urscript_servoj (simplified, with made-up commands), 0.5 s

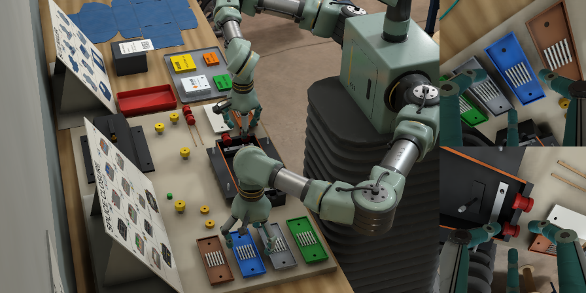R joints 105 31 -107 122 -112 97 -22, 399 -131 94, -2 -9 -100, -16 -98 10, 51, tips 0 -30 147, 30 18 148, -31 18 148. L joints 86 50 -85 100 -129 113 13, 502 287 78, 0 0 -100, 100 0 0, 90, tips 0 53 147, 46 -26 146, -46 -26 146. Torso joints 318. Base. Camera 850 1388 1291, -19 -76 -62, -96 26 -2
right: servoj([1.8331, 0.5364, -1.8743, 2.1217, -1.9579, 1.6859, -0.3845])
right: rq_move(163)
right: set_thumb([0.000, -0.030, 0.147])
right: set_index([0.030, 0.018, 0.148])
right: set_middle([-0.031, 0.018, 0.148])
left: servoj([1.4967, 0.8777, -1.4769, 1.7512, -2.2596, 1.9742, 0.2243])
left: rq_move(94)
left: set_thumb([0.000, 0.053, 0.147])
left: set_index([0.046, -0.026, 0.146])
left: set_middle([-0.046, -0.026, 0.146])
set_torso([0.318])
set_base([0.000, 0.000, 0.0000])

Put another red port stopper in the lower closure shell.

right: servoj([1.7759, 0.7999, -1.8051, 1.9626, -1.8938, 1.7030, 0.2488])
right: rq_move(184)
right: set_thumb([0.000, -0.028, 0.146])
right: set_index([0.024, 0.014, 0.146])
right: set_middle([-0.024, 0.014, 0.147])
left: servoj([1.4953, 0.8784, -1.4765, 1.7521, -2.2600, 1.9730, 0.2252])
left: rq_move(93)
left: set_middle([-0.046, -0.027, 0.146])
